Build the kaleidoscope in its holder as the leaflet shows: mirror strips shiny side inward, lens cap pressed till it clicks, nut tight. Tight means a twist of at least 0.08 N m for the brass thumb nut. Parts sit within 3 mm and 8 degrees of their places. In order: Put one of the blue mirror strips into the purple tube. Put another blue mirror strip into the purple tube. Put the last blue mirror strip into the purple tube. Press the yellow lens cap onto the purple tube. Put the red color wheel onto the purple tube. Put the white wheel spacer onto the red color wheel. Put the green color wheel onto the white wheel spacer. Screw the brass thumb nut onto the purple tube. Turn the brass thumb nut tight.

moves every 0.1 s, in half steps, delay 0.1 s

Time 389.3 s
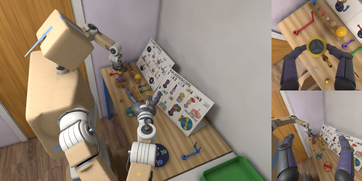C544 R512645396498507600598521501126t500426646i500574647e497668282 L474740552512586550598500478050t500533645i500466646e426647535

L498516498
hold
hold
L498508500
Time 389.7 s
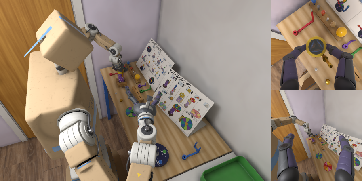C544 R512645396498507600598521501126t500426646i500574647e498669282 L474740552512586550598500478049t500532645i500466646e427647535

L496502501
L496496501
L498494498
L498492498
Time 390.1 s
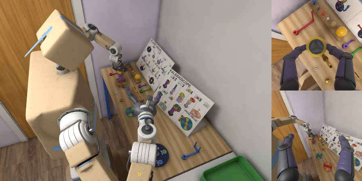C544 R513645397498507600598521501126t500426646i500574647e498669282 L474740553511586549598500478049t500532645i500466646e426647535

L498490498
hold
hold
hold
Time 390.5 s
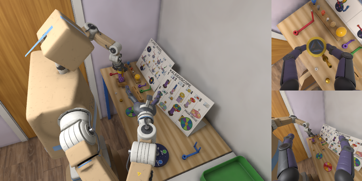C544 R512645397498507600598521501126t500426646i500574647e497669282 L474739553511586549597500478049t500532645i500466646e426646535

L498498498
L498502498
L498502498
L500500498
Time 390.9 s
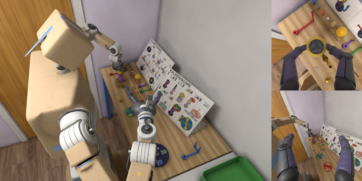C544 R512645397498507600598521501126t500426646i500574647e497668282 L474740553511586549598500478049t500532645i500466646e426646535

hold
hold
hold
Lt500481495i500537488
Lt500492502i500517499
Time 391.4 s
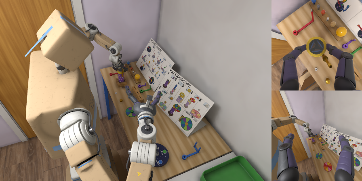C544 R512645397498507600598521501126t500426646i500574647e497668282 L474740553511586549597500478049t500532645i500466646e426647535

Lt500515506i500496504
Lt500532503i500471503
Lt500538498i500464500
hold
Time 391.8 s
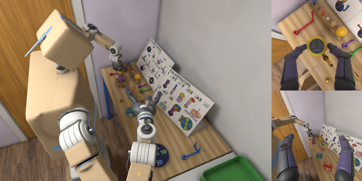C544 R512645397498507600598521501126t500426646i500574647e497669282 L474740552511586549597500478069t500546651i500460650e426647535

Lt500513496i500481496
hold
hold
Lt500501500
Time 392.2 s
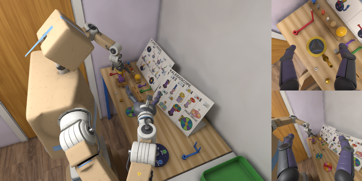C544 R512645397498507600598521501126t500426646i500574647e497669282 L474740552511586549597500478126t500574646i500428647e426647535

Lt500501500
L501494492t500489501i500510500
L508490476500502500500t500487500i500512500
L520488452500508500500i500511500
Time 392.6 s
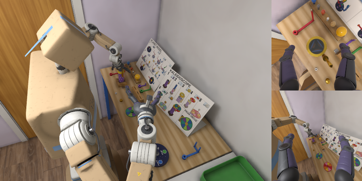C544 R512645397498507600598521501126t500426646i500574647e497669282 L474740552511586549597500478126t500573646i500428647e426647535

L531496423502516500500t500493499i500510499
L539506403502522500500t500494500i500511500
L545512390502528500500t500494500i500511500e580514461
L548516386502532500500t500494500i500512500
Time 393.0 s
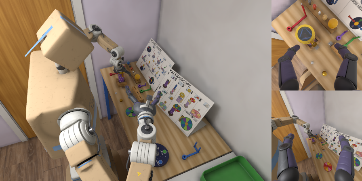C544 R512645397498507600598521500126t500426646i500574647e497669282 L480739538517586548595500468098t500559646i500444647e435648532

L546518386504536499500t500493500i500511497
L546520384504538499500t500493500i500511493e583516440
L546522384502540498500t500492500i500512486e575514434
L547522388502540498500t500492498i500512487e565516433
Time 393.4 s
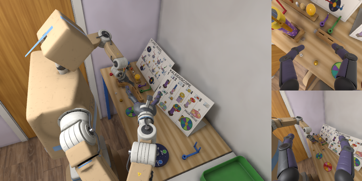C544 R512645397498507600598521500126t500426646i500574647e497668282 L492744512530585544582500443073t500550646i500460642e456652518

L545522390502540498500t500492494i500511490
L547522388502542498500t500492491i500503496
L545524390502540498500t500491488i500502498e533534445
L545524390501540496500t500489489i500503500
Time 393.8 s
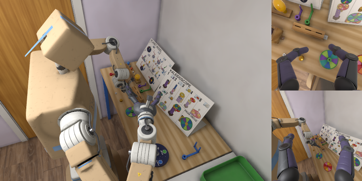C544 R513645396498507600598521500126t500426646i500574647e497668282 L501749491541584536565501424052t500540641i500471631e464656507

L545526388501540496500t500491493
L545526390499540496500t500493497i500501500
L545528390499538496500t500502504i500506498
L546532392499536496500t500506503i500501500
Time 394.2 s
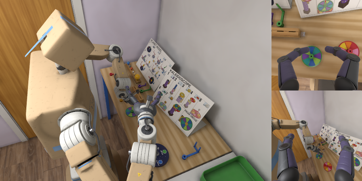C544 R513645396498507600598521500126t500426646i500574647e497668282 L511755468551582525542501409039t500529630i500473631e469662494

L544538396499534496500t500499499
L540542407499530496500t500497497i500498501
L533544423500524498500t500496497e497538448
L524546443498518498500t500497499e486546466
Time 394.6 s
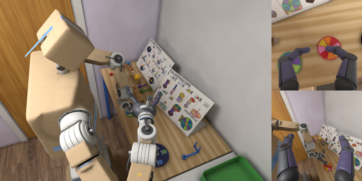C544 R513645396498507600598521500126t500426646i500574647e498668282 L521764444557581511518501402038t500529631i500475631e472669476

L511540472498510498500e481544485
L504528491e485530495
L500514500498502498500
hold
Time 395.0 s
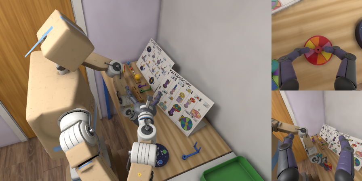C544 R513645396498507600598521500126t500426646i500574647e498669282 L524771438558581508512501401036t500527630i500474631e470675474

hold
hold
hold
hold
L497498505
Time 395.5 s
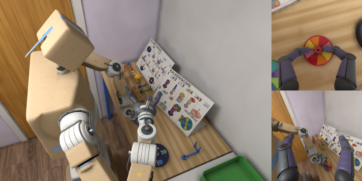C544 R513645396498507600598521501126t500426646i500574647e498669282 L524772438558581507511500401036t500527630i500474631e470675474

hold
L497498505
hold
hold
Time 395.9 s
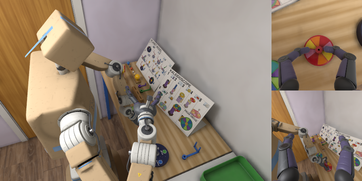C544 R513645396498507600598521501126t500426646i500574647e498669282 L524772438558581507511500401036t500527630i500474631e470675475

L498506498
L497516494e490518490
L497518494e488524490
L496514499e489520494
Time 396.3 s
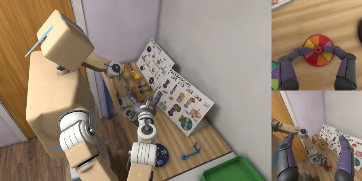C544 R513645396498507600598521501126t500426646i500574647e498669282 L524774438558581507511500401036t500527630i500474631e469677474

L496510501e493512495
L496506501
hold
hold
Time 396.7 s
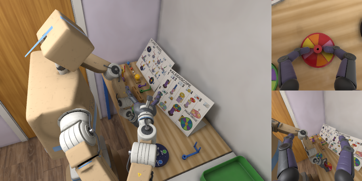C544 R513645396498507600598521501126t500426646i500574647e498669282 L524776437558581507511500401036t500527630i500474631e467680473

Lt500496500i500505500
hold
Lt500496500
Lt500497500i500505500
Li500505500
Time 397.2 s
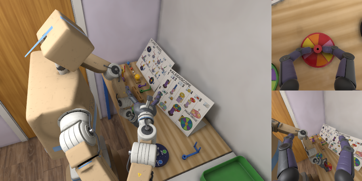C544 R513645396498507600598521501126t500426646i500574647e498669282 L524777437558581506511500401027t500523630i500479630e467680473

Lt500498500
Lt500497500i500505500
Lt500497500i500505500
Lt500502500
